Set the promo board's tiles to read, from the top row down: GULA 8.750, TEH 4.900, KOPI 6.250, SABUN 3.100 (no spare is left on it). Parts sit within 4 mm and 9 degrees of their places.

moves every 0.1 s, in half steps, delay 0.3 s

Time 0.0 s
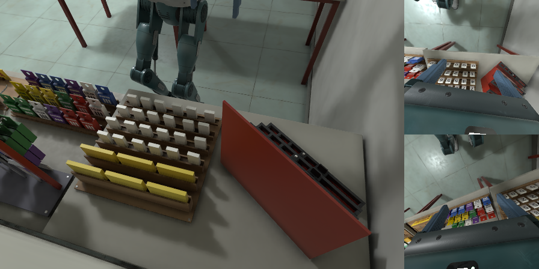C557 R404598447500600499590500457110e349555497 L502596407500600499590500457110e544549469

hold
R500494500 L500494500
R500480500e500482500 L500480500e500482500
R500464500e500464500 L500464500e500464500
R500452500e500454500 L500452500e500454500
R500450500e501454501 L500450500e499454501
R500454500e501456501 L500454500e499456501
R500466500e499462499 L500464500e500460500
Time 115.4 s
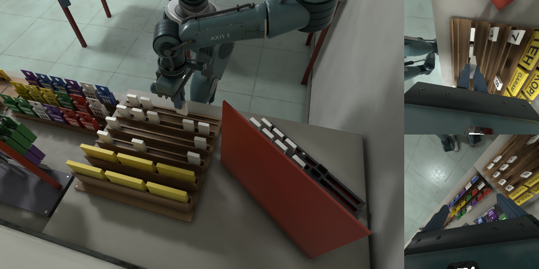C557 R400584409500600500565500424110e369540477 L479638362499600500459500409010e550573370

L608488502500524500500
L609486498500524500500
L607486491501524499500e538478594
L608488481500524497500e527486580
L604488468499524499500e518492563
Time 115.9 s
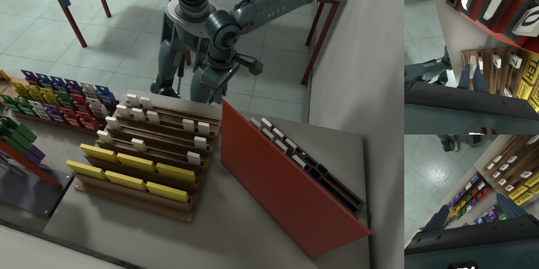C557 R400584409500600500565500424110e369541477 L507635363499600500441500419010e571564395

L596486453500522500500e510494536
L587488439500518500500e502500507
L578490425499514499500e497506483
L570494417499512499500e492510465
L567500414499510499500e487510452
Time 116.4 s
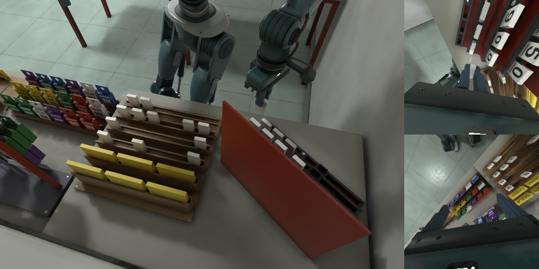C557 R400584409500600499565500424110e369540477 L535631355499600501426500433010e577560414

L567512414e484514447
L563530419e483522445
L554548428
L539560446
L523564467
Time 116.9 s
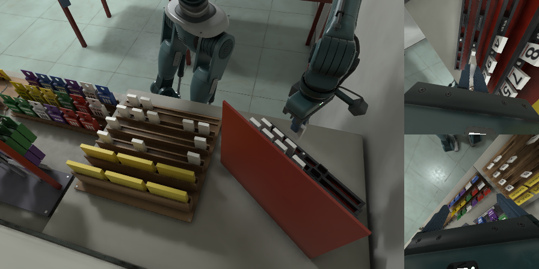C557 R400584409500600499565500424110e369541477 L553632333500600501421500439010e575562405

L508552486
L501534496
L500516500
hold
hold
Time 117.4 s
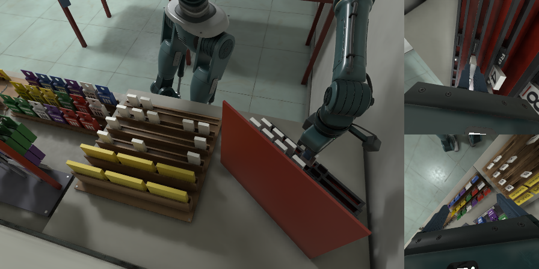C557 R400584409500600499565500424110e369540477 L561646323500600500421500439010e571567394

hold
L497504500
L497510500
L497510500
L500508500
L500508500
L500510500
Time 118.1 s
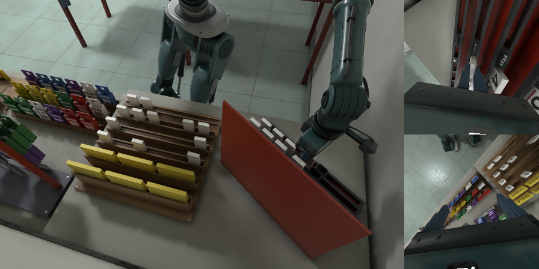C557 R400584409500600500565500424110e369541477 L560648323500600500421500439010e570568393

L500512500
L500512500
L500512500
L500510500
L500508500
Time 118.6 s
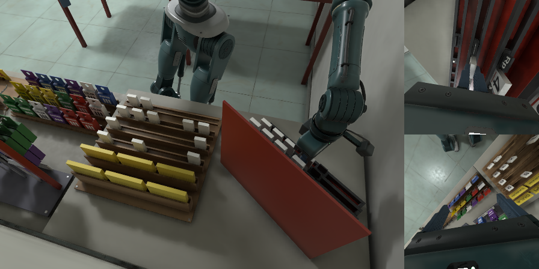C557 R400584409500600500565500424110e369540477 L560651323500600500421500439010e570568392

L500504500501502499517
hold
L501502499500500500500
hold
hold
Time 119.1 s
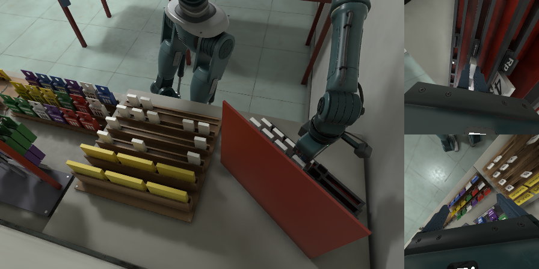C557 R400584409500600499565500424110e369540477 L560653323500600500421500439015e569568391

hold
L500488500
L497472503
L489458517
L478452535500500500507
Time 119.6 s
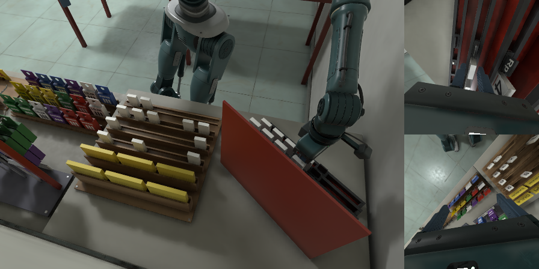C557 R400584409500600500565500424110e369540477 L560653323500600500421500439027e569568391

L461462559
L447476582e525480561
L441492592501496501500e522482562
L441500592501490501500e516484553
L438508593501486501500e513486548
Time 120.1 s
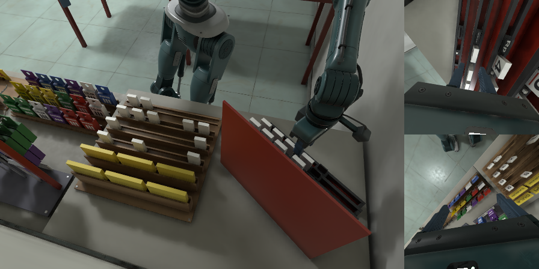C557 R400584409500600500565500424110e369540477 L556644330500600500421500439034e573564399

L435510593501484501500
L428512583501480501500
L419514575501478501500
L407514561500476500500e496508477
L403512551500474500500e489516454
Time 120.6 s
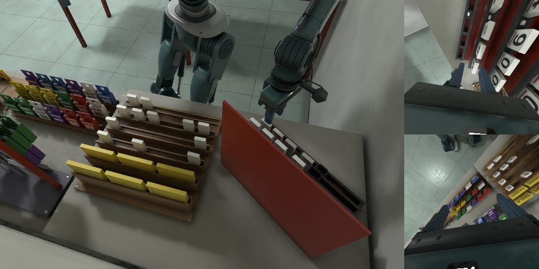C557 R400584409500600500565500424110e369540477 L540643354500600500426500432034e577560413

L398512541501472501500e482524434
L398514536503472500500e470532415
L395514530500474500500
L393512526500474500500
L395512525501476501500
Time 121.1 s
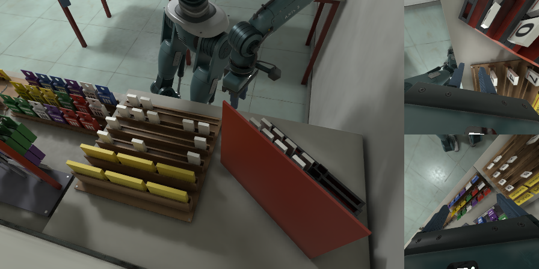C557 R400584409500600500565500424110e369541477 L516647370500600500443500418034e575562405

L392512525501478501500
L392512525500480500500
L392514525500484500500
L395514525500488500500
L395514525500492500500e378530435
